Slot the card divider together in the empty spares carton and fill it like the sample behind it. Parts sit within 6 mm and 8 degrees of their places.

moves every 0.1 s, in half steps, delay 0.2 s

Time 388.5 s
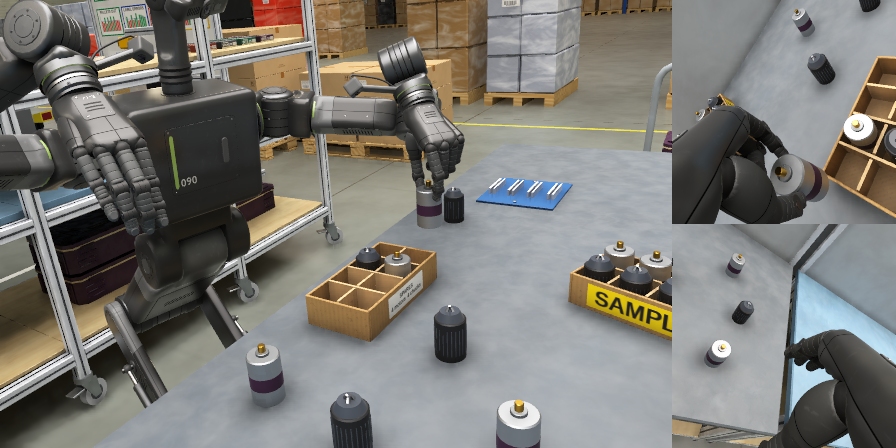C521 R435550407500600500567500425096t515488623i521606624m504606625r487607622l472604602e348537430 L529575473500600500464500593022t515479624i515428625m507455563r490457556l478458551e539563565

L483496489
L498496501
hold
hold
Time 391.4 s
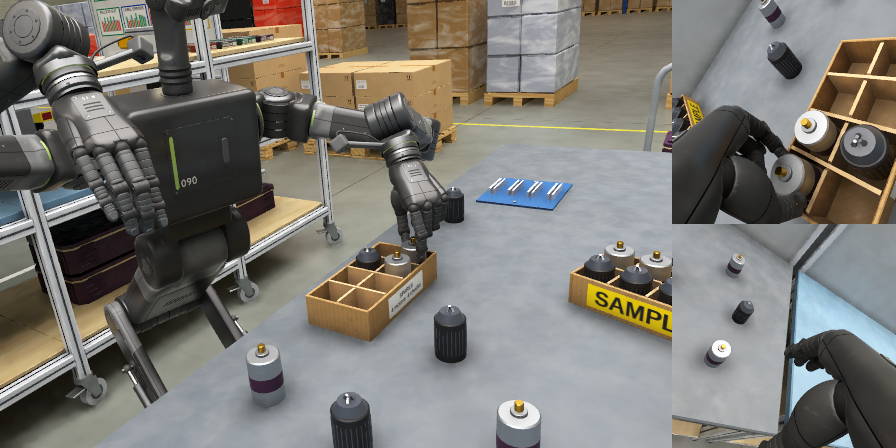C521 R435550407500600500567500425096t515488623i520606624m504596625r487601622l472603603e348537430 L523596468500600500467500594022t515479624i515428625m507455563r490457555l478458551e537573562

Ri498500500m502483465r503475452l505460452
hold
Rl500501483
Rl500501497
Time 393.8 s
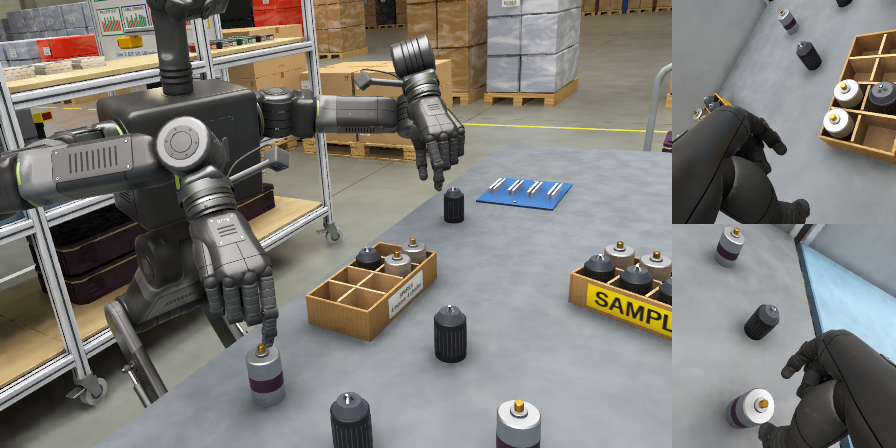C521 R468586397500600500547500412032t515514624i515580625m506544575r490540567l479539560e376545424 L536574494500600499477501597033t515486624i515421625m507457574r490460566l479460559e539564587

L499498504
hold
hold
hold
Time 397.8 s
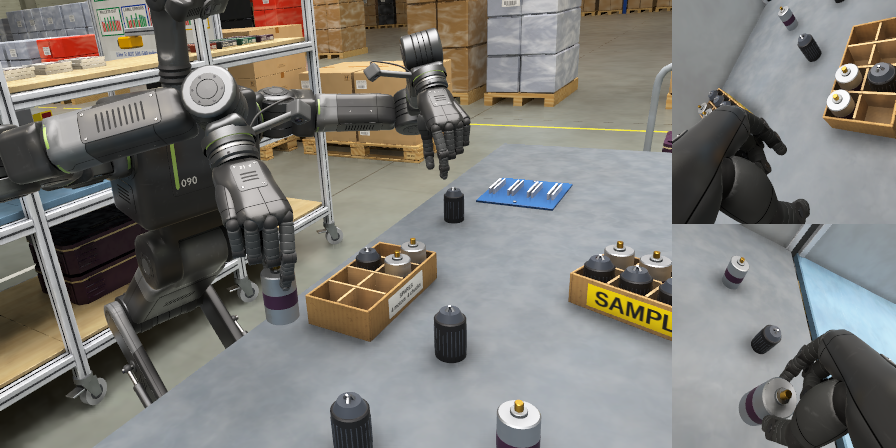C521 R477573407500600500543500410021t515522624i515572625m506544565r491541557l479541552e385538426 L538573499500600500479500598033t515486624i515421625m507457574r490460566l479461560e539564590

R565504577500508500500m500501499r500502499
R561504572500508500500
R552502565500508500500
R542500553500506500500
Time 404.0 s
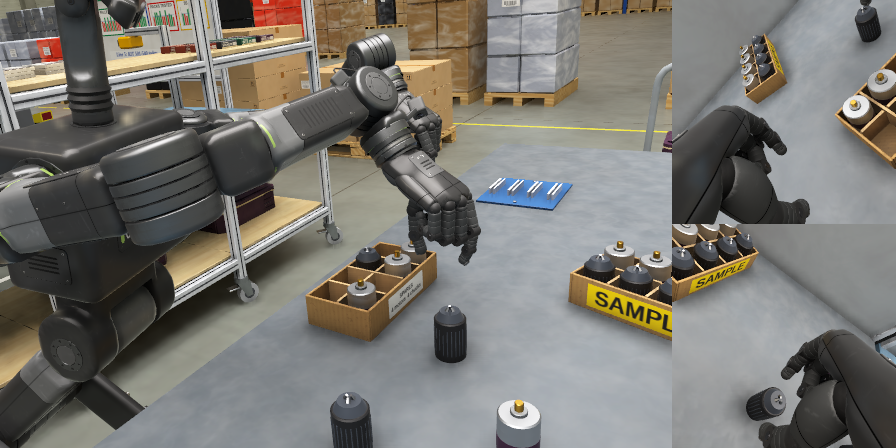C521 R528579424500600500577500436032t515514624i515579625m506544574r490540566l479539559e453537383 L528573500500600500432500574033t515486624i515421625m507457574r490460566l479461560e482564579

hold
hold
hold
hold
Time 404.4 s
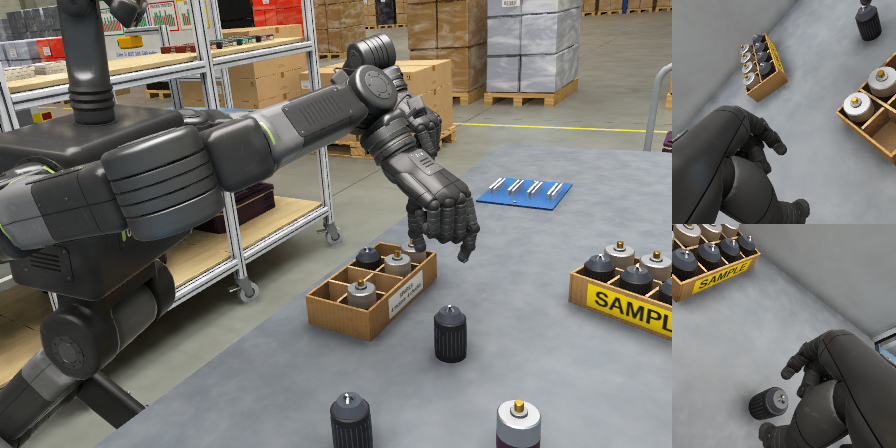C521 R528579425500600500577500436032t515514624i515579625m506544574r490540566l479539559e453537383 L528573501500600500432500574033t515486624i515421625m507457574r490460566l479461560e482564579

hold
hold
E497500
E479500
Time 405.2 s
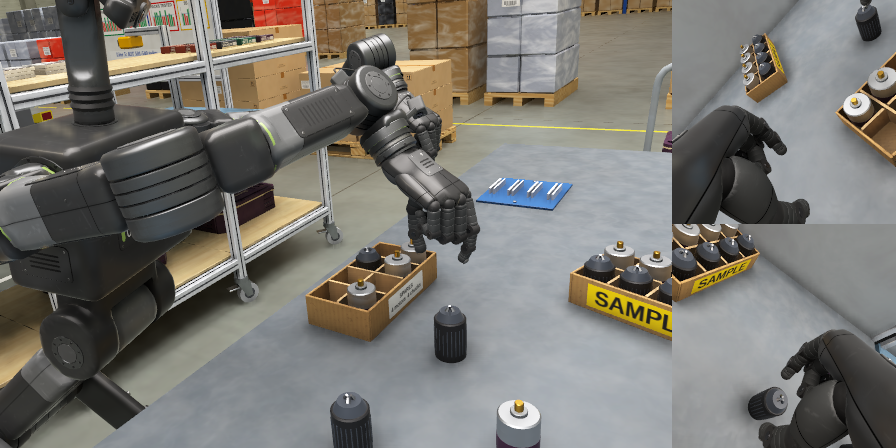C521 R528579425500600500577500436032t515514624i515579625m506544574r490540566l479539559e453537383 L528573501500600500432500574033t515486624i515421625m507457574r490460566l479461560e482564579

E453500
hold
hold
hold
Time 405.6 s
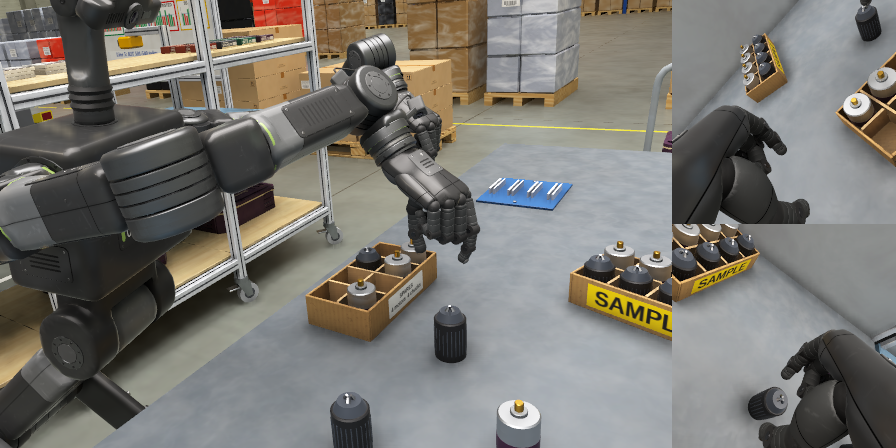C521 R528579425500600500577500436032t515514624i515579625m506544574r490540566l479539559e453537383 L528573501500600500432500574033t515486624i515421625m507457574r490460566l479461560e482564579

hold
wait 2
R481498472500496500500 L505498521
R462498443500492500500 L514496542
R449496424500488500500 L517496552
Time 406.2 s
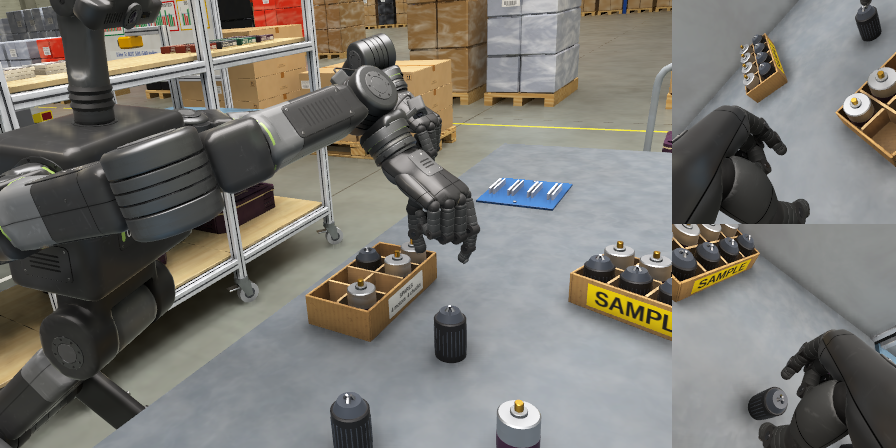C521 R527579425500600500577500436032t515514624i515579625m506544574r490540566l479539559e452537381 L528573501500600500433500574033t515486624i515421625m507457574r490460566l479461560e482564580

R445496417500486500500 L516498548
R444498413502488500500 L510498531
R444498415500488500500 L503496512
R444500415500486500500
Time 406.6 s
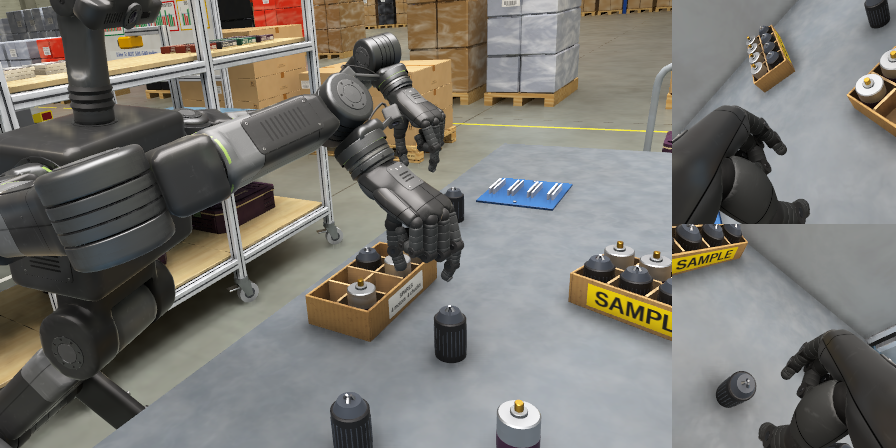C521 R517579408500600500582500443032t515514624i515579625m506544574r490540566l479539559e438538364 L532573512500600500432500574033t515486624i515421625m507457574r490460566l479461560e478564585

R444498415500486500500 L498498499
R444498413500488502500
R444498415500488502500
R448506422500488500500
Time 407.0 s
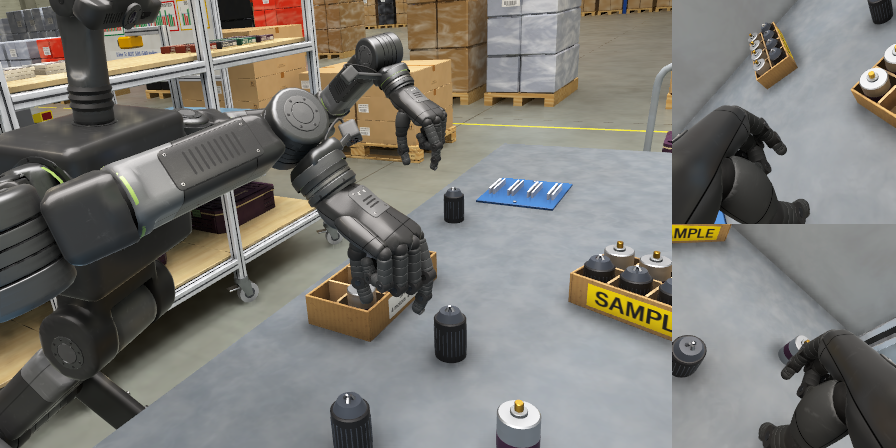C521 R507579392501600500587499450032t515514624i515579625m506544574r490540566l479539559e424541353 L532573512500600500432500574033t515486624i515421625m507457574r490460566l479461560e477564585

R455516433500488500500
R468532454500488500500
R484540477500490500500 L500498500500502500500
R494528493
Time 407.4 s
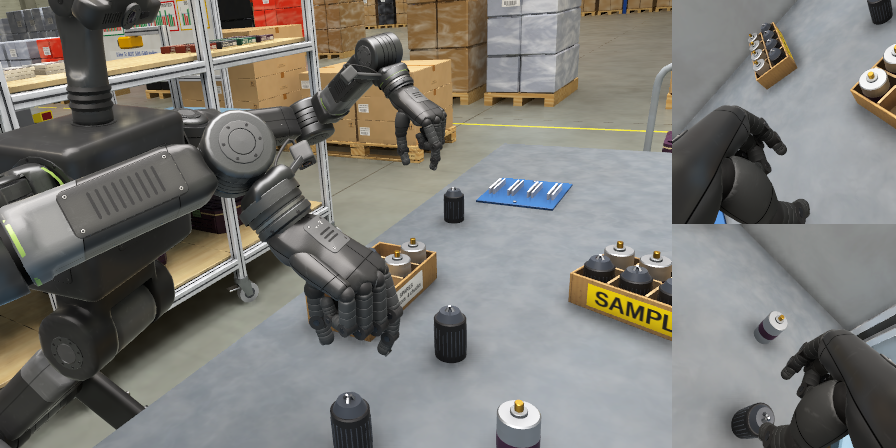C521 R495582373500600500591500460032t515514624i515579625m506544574r490540566l479539559e403547344 L532573512500600500432500574033t515486624i515421625m507457574r490460566l479461560e477564585

R498508500
hold
hold
R498514500
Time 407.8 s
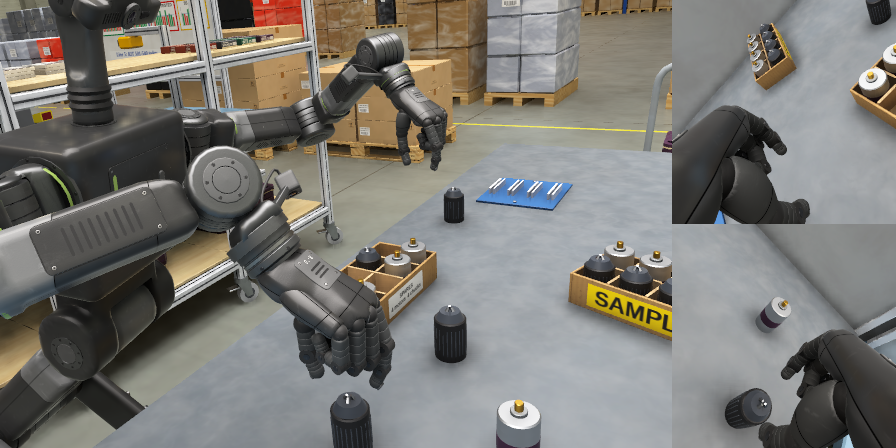C521 R494587372500600500593500463032t515514624i515579625m506544574r490540566l479539559e402548343 L532573512500600500433500574033t515486624i515421625m507457574r490460566l479461560e478564585

R500532500
R500540502
R499538502
R497532503
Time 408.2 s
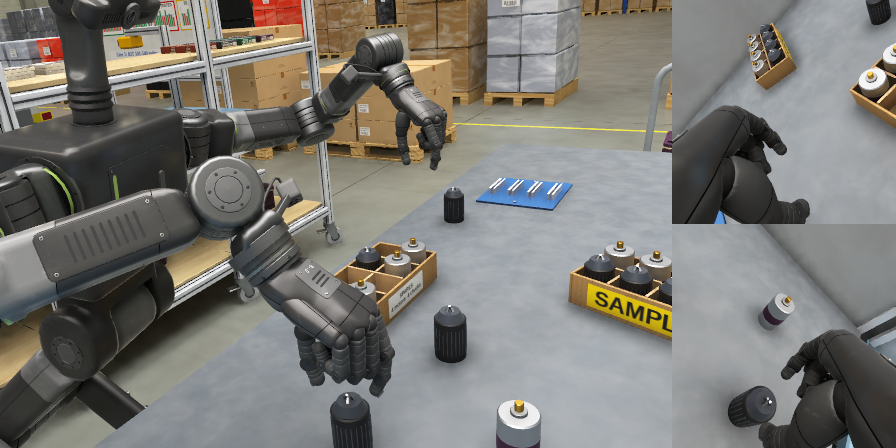C521 R494592372500600500593500463032t515514624i515579625m506544574r490540566l479539559e402550343 L532573512500600500433500574033t515486624i515421625m507457574r490460566l479461560e478564585

R499524502
R498510500
R498502500
hold
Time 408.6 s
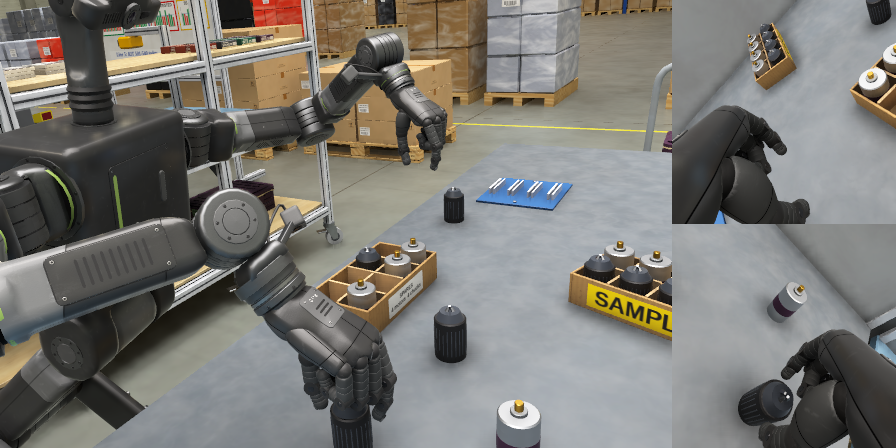C521 R494598372500600500593500463032t515514624i515579625m506544574r490540566l479539559e402552343 L532573512500600500433500574033t515486624i515421625m507457574r490460566l479461560e478564585

hold
Rt500506500i500495500
Rt500511500i500489500
Rt500505500i500495500
Rt500499500i500500501
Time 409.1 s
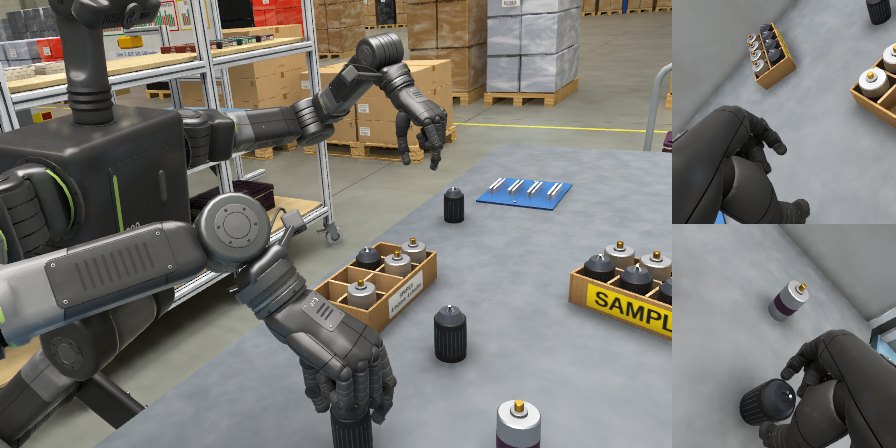C521 R494598372500600500593500463027t515517625i515576625m506544574r490540566l479539559e401552343 L532573512500600500433500574033t515486624i515421625m507457574r490460566l479461560e478564585

Rt501507499i501493499m500500499r500500499
Rt501515497i502485497m500500497r500500497l500500497
Rt502521495i503480494l501500497
Ri502481495m500500497r500500497
R498482500t502522495i502480495m500500497r500500497l501501498e502488501
R498454500m500500497r500500497l500500498e498478500
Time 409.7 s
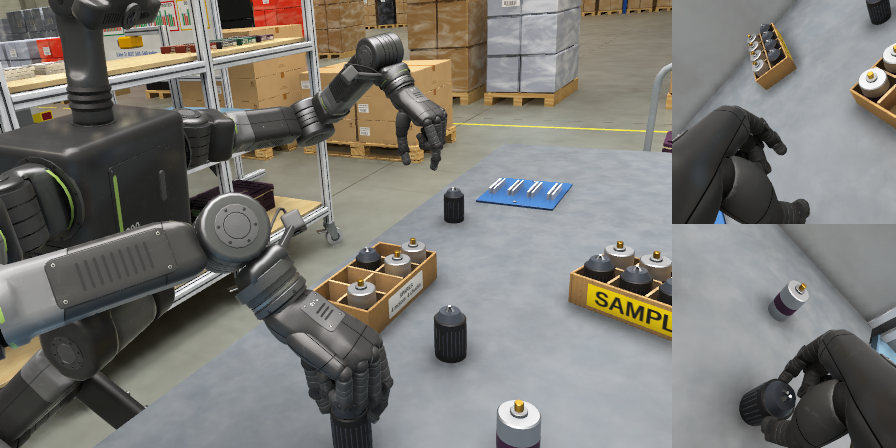C521 R494598372500600500593500463022t515521624i516571625m506544572r490540564l479539557e401552343 L532573512500600500433500574033t515486624i515421625m507457574r490460566l479461560e478564585

R499424502m500500497r500500497l500500498
R499402504t501521495m500500497r500500497l500500498 L496498501
R499404521500498500500
R500420549500492500500i502479494m500500497r500501498l500501498
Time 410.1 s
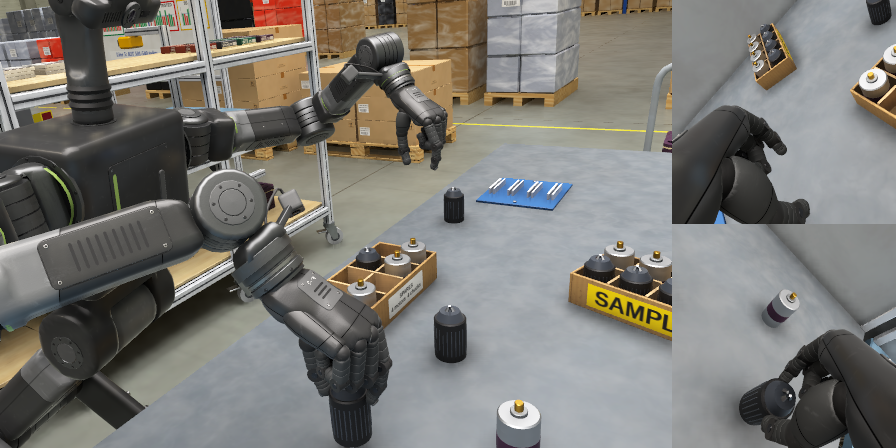C521 R494590372500600500593500463021t515521624i515572626m507544568r490540560l479540555e402549343 L532572512500600500433500574033t515486624i515421625m507457574r490460566l479461560e477563585

R500448578500488500500
R501478597500486500500
R502494602500486500500m500501498r499501499l500501499e547482517
R502500602500486500500e551478523
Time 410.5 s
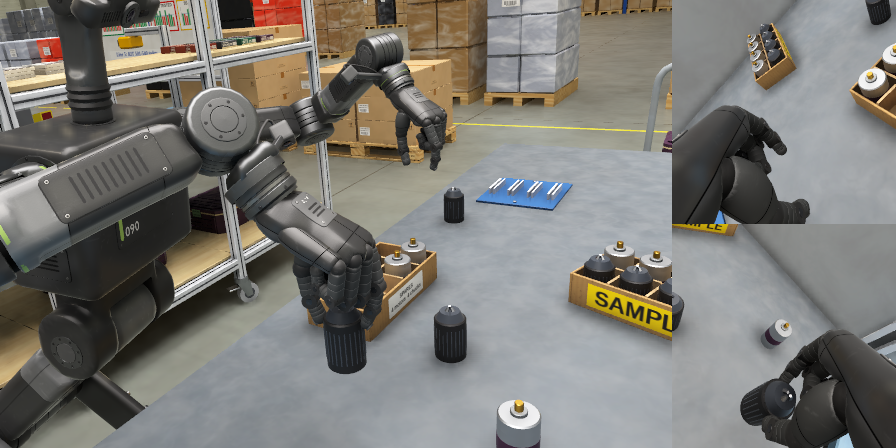C521 R495574384500600500595500468021t515521624i514572625m507544564r491541558l479541552e410542346 L532573512500600500433500574033t515486624i515421625m507457574r490460566l479461560e477563585

R500502603500484500500
R500500603500484500500r500501499
R500502601502486500500
R502500600502486500500
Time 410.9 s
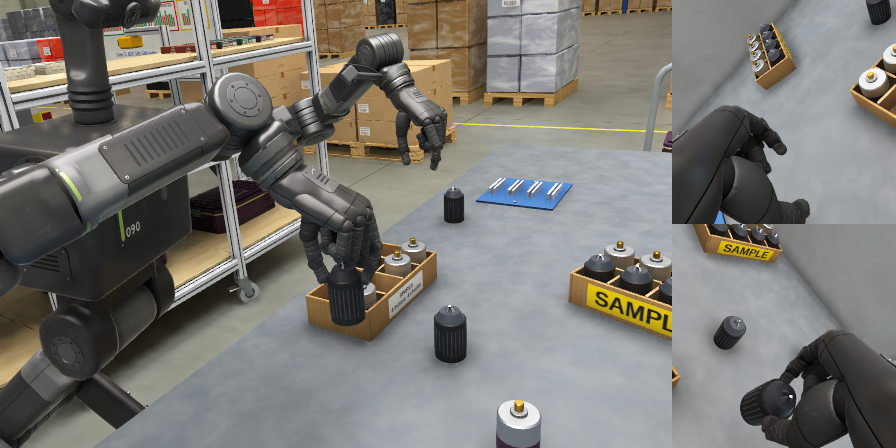C521 R495574407500600500598500480022t515521624i514572625m507545562r490541557l478541551e422538353 L532573512500600500433500574033t515486624i515421625m507457574r490460566l479461560e477563585

R502502600500484500500
R500502603500484500500
R499500599502486500500
R500500593502486500500e553486557
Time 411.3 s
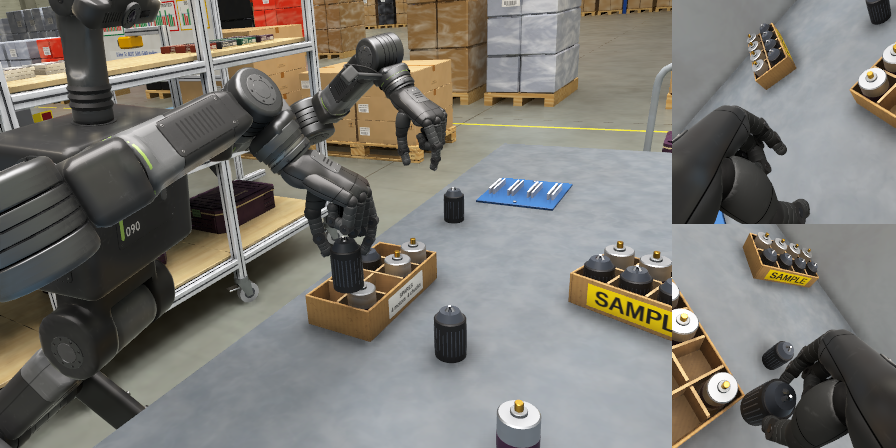C521 R496575427500600500599500489022t515521624i514572625m507545562r490542556l478541551e433536360 L532573512500600500433500574033t515486624i515421625m507457574r490460566l479461560e477563585

R501500580500488498500e543484551
R500498568500490498500
R499498546502494500500
R496496519502496500500
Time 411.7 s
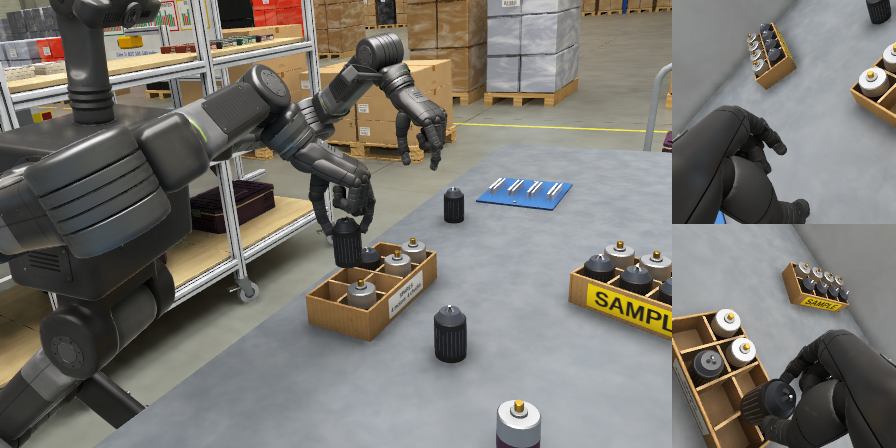C521 R496576447500600499600500500022t515521624i514572625m507545562r490542556l478541551e444533372 L532573512500600500433500574033t515486624i515421625m507457574r490460566l479461560e478564585

hold
R497496497
hold
hold
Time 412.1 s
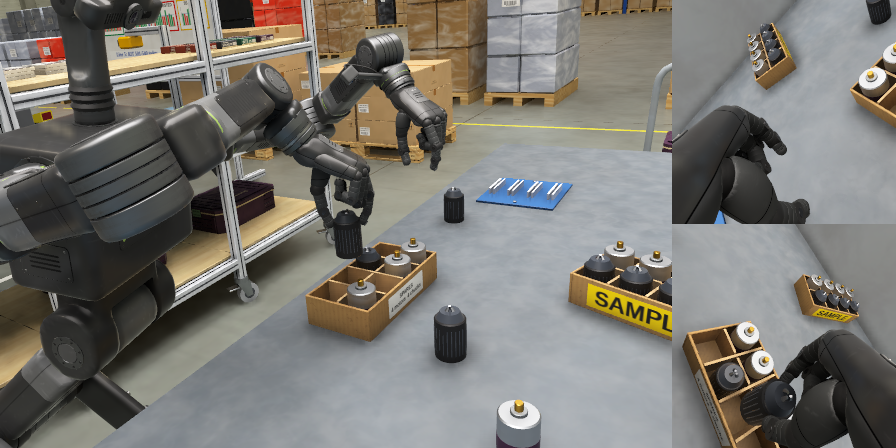C521 R496576453500600500600500503022t515521624i514572625m507545562r490542556l478541551e447533376 L532573512500600500433500574033t515486624i515421625m507457574r490460566l479461560e478564585

R496508501
R496520501
R496532499
R498538499
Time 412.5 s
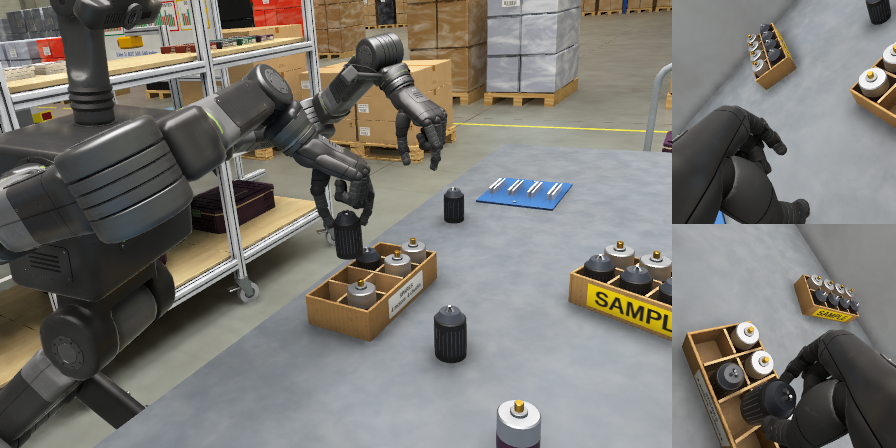C521 R496578453500600500600500503022t515521624i514572625m507545562r490542556l478541551e448534376 L532573512500600500433500574033t515486624i515421625m507457574r490460566l479461560e478564585

R498544499
R498544499
R498544499
R498540499
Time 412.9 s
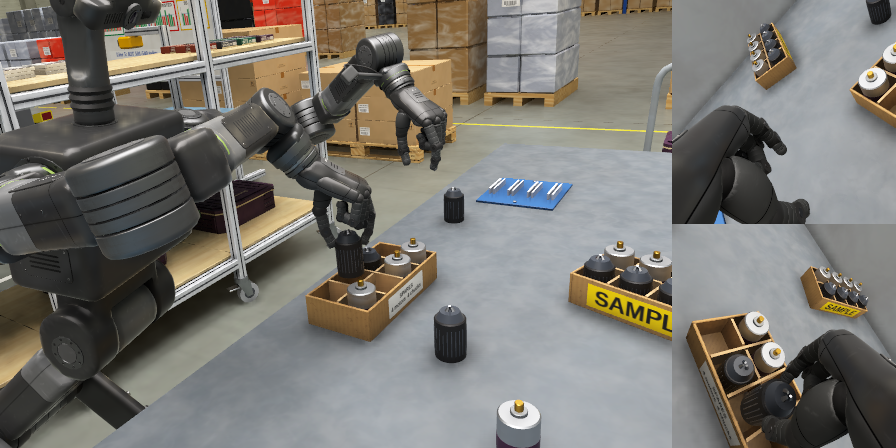C521 R496586453500600500600500503022t515521624i514572625m507545562r490542556l478541551e449538376 L532573512500600500433500574033t515486624i515421625m507457574r490460566l479461560e478564585

R498530499
R498520499
R498510499
Rt500521495r500501499
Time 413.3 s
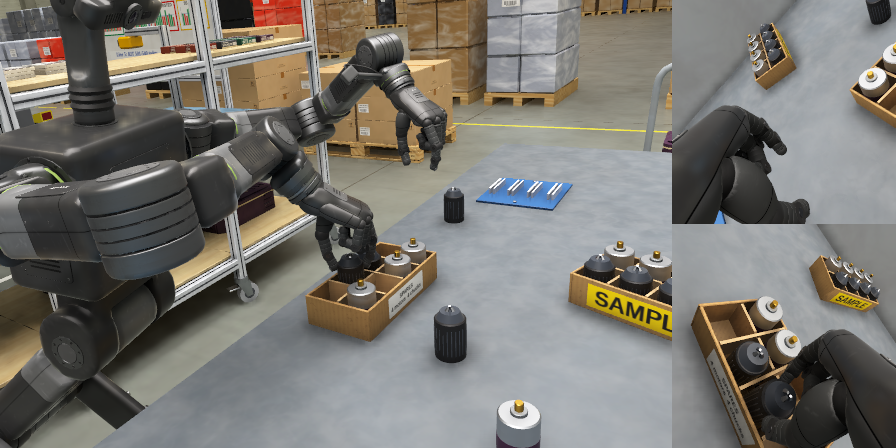C521 R496596453501600500600499503022t515521624i514572625m507545562r490542556l478541551e450544375 L532573512500600500433500574033t515486624i515421625m507457574r490460566l479461560e478564585

hold
hold
R498500499t501511498i502489498
Rt501500500i500499500
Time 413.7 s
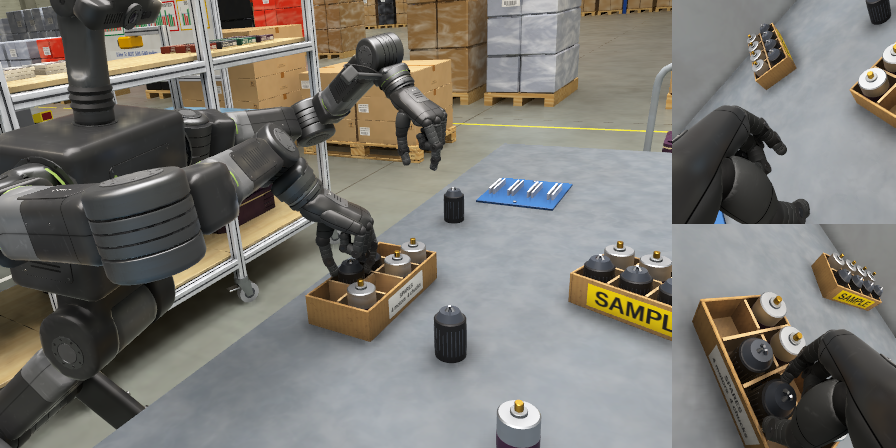C521 R496597453500600500600500503022t514521624i514572625m507545562r490543556l478541551e450544375 L532573512500600500433500574033t515486624i515421625m507457574r490460566l479461560e478564585

Rt501499500i500501500r500499500
Rt501498500i500501500
Rt501498500i500501500
Rt500498500i500502500
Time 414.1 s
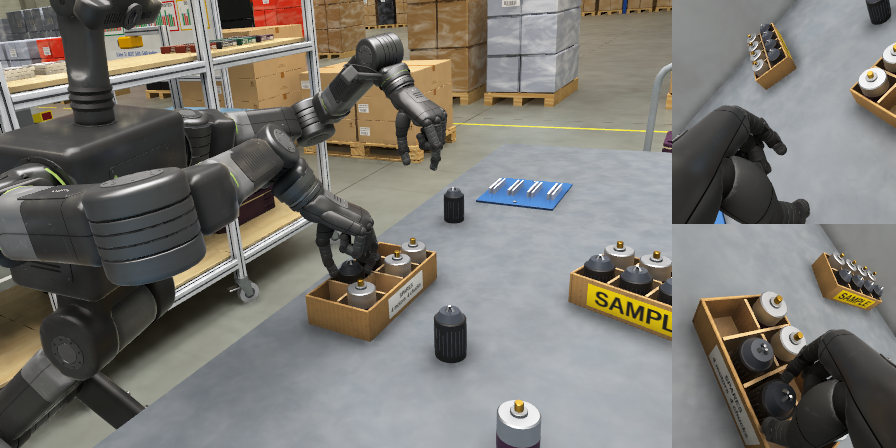C521 R496597453500600500600500503024t514520625i514574626m507545562r490543556l478541551e450544375 L532573512500600500433500574033t515486624i515421625m507457574r490460566l479461560e478564585

R498496499t500495500i500506500m500499504r500499502l500499501
R498488499i500505500m500499506r500499506l501498505
R498460499m500500506r500499505
R499434494i501500500m500500506l500499503
R506422476500504500500m500500506r500500502l500500502
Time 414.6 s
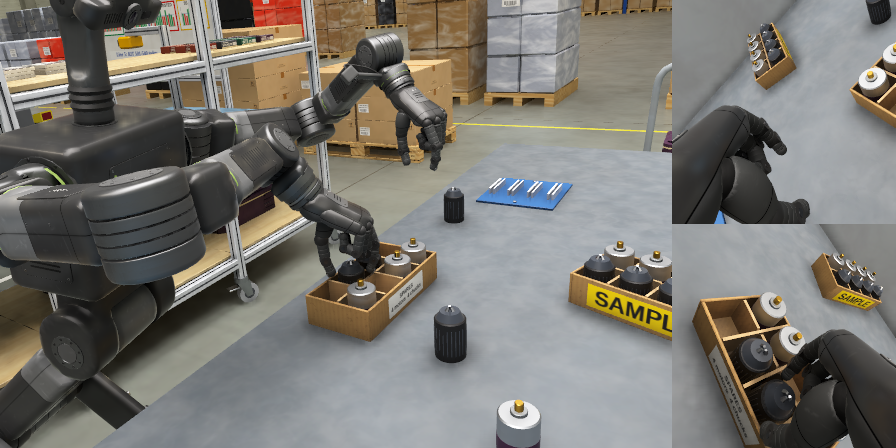C521 R496595453500600500600500503032t514515625i514579626m507544567r490541560l479540554e449542375 L532573512500600500433500574033t515486624i515421625m507457574r490460566l479461560e478564585

R517426453500508500500t501500500r500500502
R528452429500512500500l500500502
R534480413500514500500r500500502
R538496404500516500500r500500502l500500502
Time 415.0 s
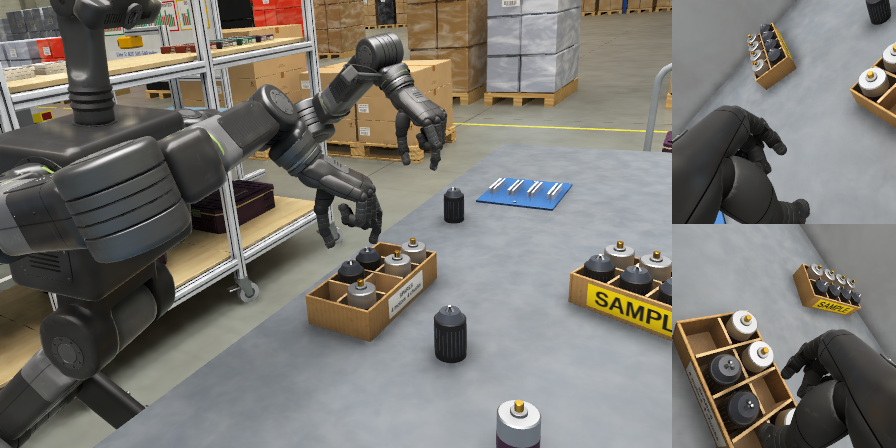C521 R499581448501600500600499500032t515514625i515579626m507544573r490541562l478539557e446536373 L532573512500600500433500574033t515486624i515421625m507457574r490460566l479461560e478564585

R540498402500518500500r500500502
R540498404500518500500r500500502l501500501
R540498404500516498500
R538498404500516498500
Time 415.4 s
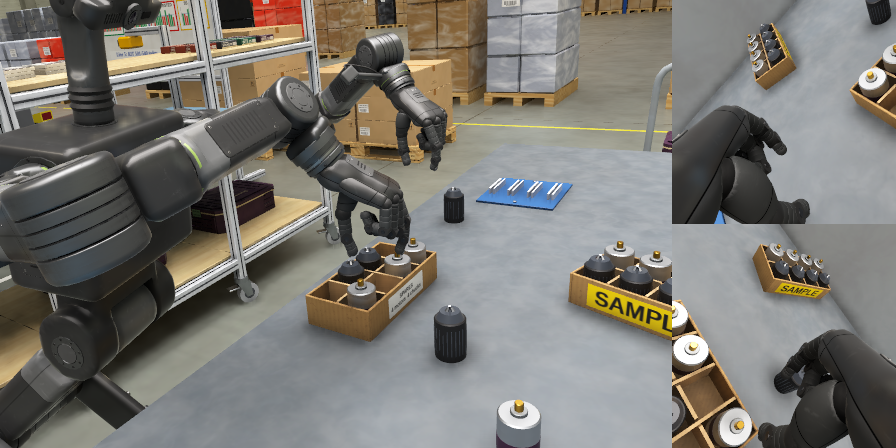C521 R507579428500600500599500488032t515514625i515579626m507544574r490540565l478539559e439538365 L532573512500600500433500574033t515486624i515421625m507457574r490460566l479461560e478564585

R538498402500518500500
R538498404500518500500
R540498404500516498500
R538498404500516498500
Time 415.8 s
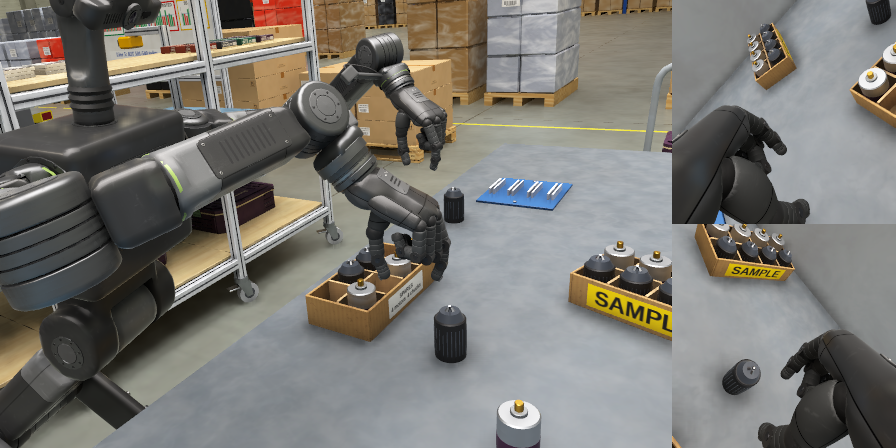C521 R517579408500600500597500475032t515514625i515579626m507544574r490540566l479539559e434540360 L532573512500600500433500574033t515486624i515421625m507457574r490460566l479461560e478564585

R538498404498518500500
R540498404498518500500
R539498406500516498500
R536502411500516498500
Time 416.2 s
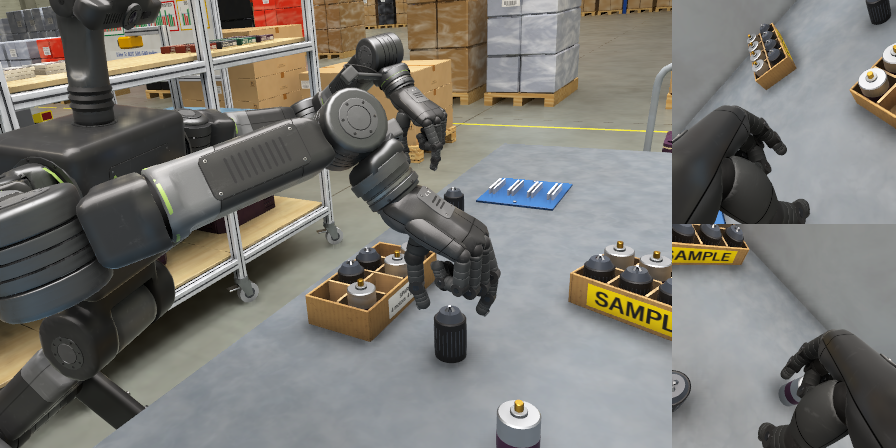C521 R527579384499600500592501461032t515514625i515579626m507544574r490540566l479539559e434542359 L532573512500600500433500574033t515486624i515421625m507457574r490460566l479461560e478564585

R532510420500516498500
R522526445500514498500
R510540473500512498500
R502528491
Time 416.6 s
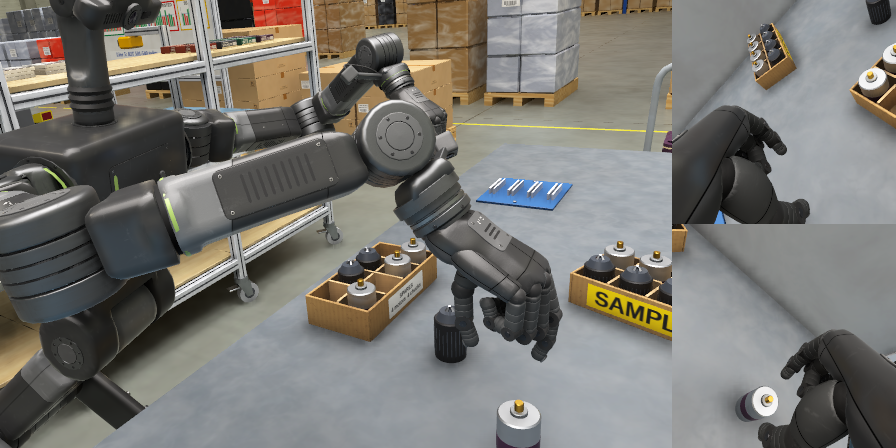C521 R534580367500600501588501452032t515514625i515579626m507544574r490540566l479539559e436543361 L532573512500600500433500574033t515486624i515421625m507457574r490460566l479461560e478564585

R500508498
hold
hold
R498514500
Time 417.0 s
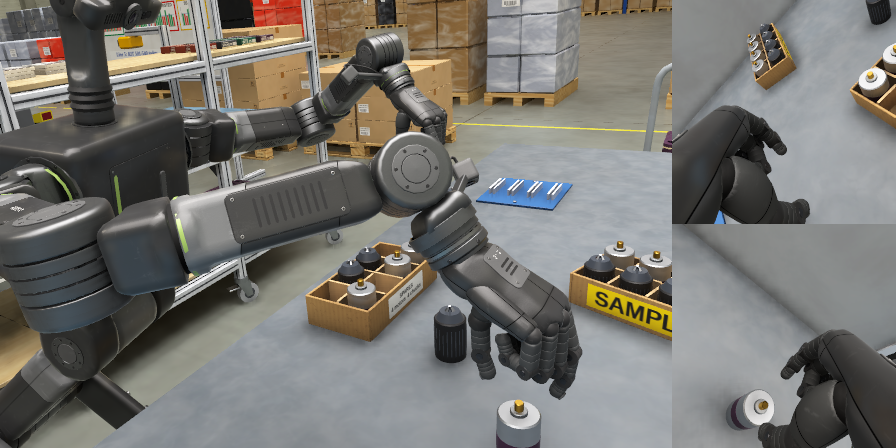C521 R536586364500600501585500447032t515514625i515579626m507544574r490540566l479539559e437546361 L532573512500600500433500574033t515486624i515421625m507457574r490460566l479461560e478564585

R498530500
R496540499e500508498
R496538499e500508498
R496532501e500514498
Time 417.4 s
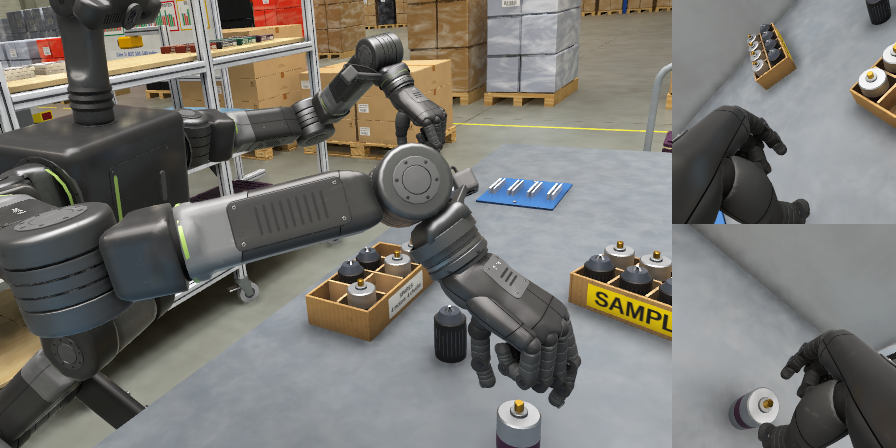C521 R536591364500600500585500447032t515514625i515579626m507544574r490540566l479539559e437548361 L532573512500600500433500574033t515486624i515421625m507457574r490460566l479461560e477564585

R498524500
R498510500
hold
R498498500
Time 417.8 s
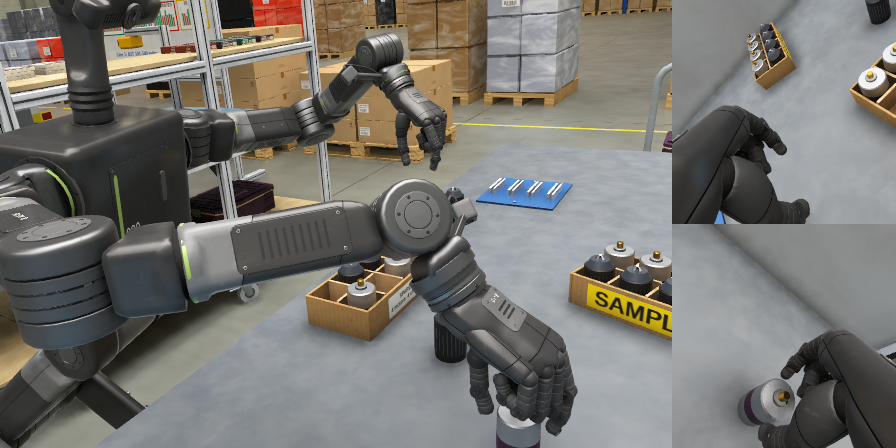C521 R536597364500600500585500447032t515514625i515579626m507544574r490540566l479539559e437550360 L532573512500600500433500574033t515486624i515421625m507457574r490460566l479461560e478564585

hold
Rt500503500i500497500
Rt500509500i500491500
Rt500502500i500498500
Rt500509499i500492499m500500499r500500499l500500499
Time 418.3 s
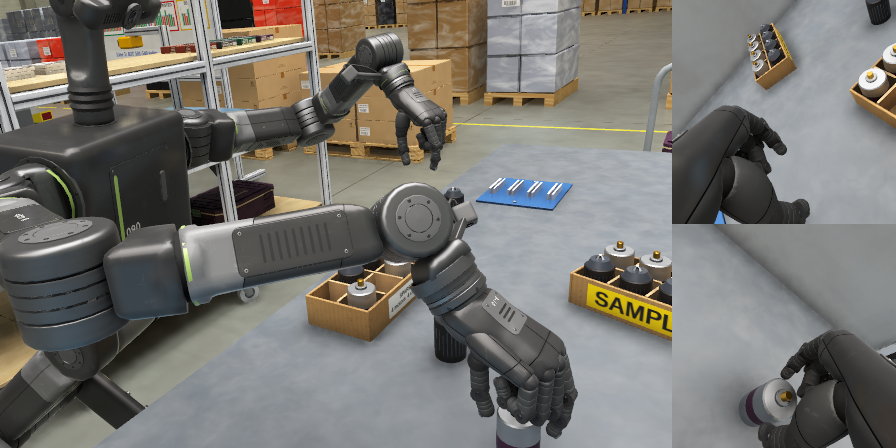C521 R536598364501600500585500447030t515515625i515577626m507544574r490540566l479539559e437550360 L532573512500600500433500574033t515486624i515421625m507457574r490460566l479461560e478564585

Rt501515497i502486497m500500497r500500497l500500497
Rt501521495i502481495
R498492499m500500497r500500497l501500497
R498466499t501521495i502480495m500500497r500500497l501501498
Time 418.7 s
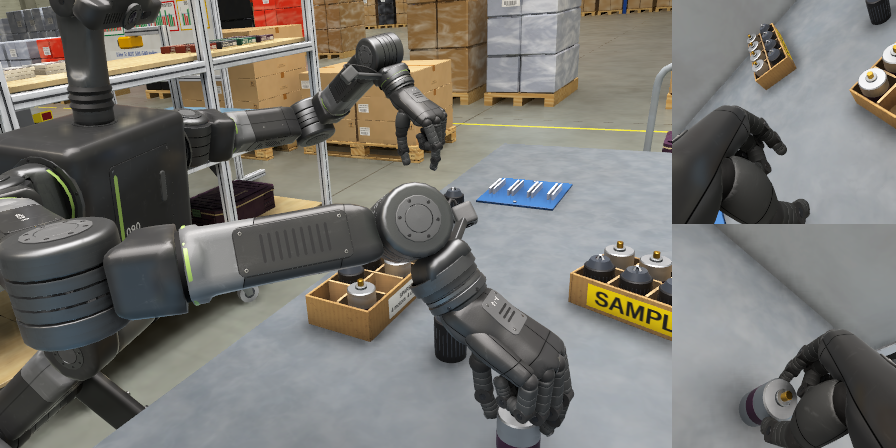C521 R536598364500600500585500447023t515520624i515572625m507544573r490540565l479539558e437550360 L532573512500600500433500574033t515486624i515421625m507457574r490460566l479461560e478564585

R498434500m500500497l501501498
R497404505t502520495m500500497r500500497l500500498
R493396514m500500497l500500498
R483410541498494500500m500500497r499500497l500500498
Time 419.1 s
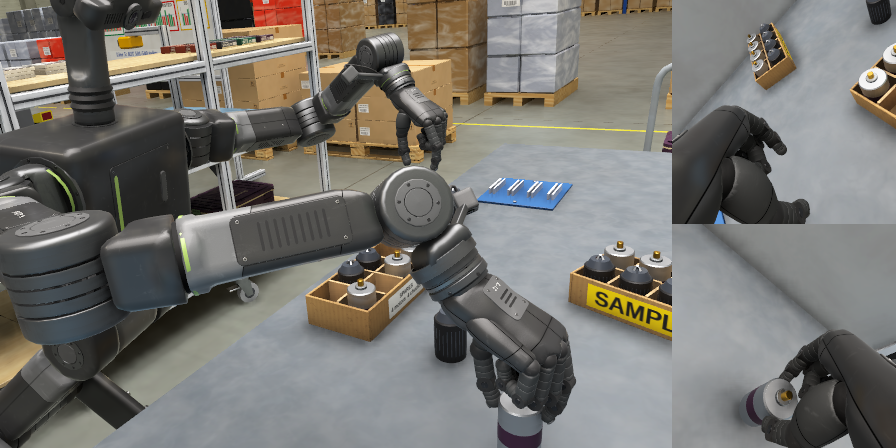C521 R536591364501600500585500447022t515521624i515572625m507544569r491540561l479540555e437547361 L532573512500600500433500574033t515486624i515421625m507457574r490460566l479461560e478564585

R474436570498484500500
R466468589500480500500m500500497r500501498l500501498
R464490597502480501500
R463502602500480502500
